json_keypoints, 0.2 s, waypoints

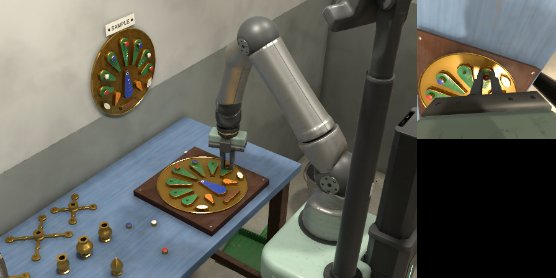R 452 -125 48, 0 0 -100, -93 -38 0, 16. Camera -382 1093 1124, 50 -67 -55, -80 -60 0
{"arm": {"points": [452.2, -125.0, 168.4, 468.6, -118.7, 48.4, 435.2, -132.2, 48.5]}}

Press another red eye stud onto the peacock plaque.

{"arm": {"points": [452.1, -124.0, 157.7, 460.6, -120.8, 37.6, 442.1, -128.4, 37.8]}}
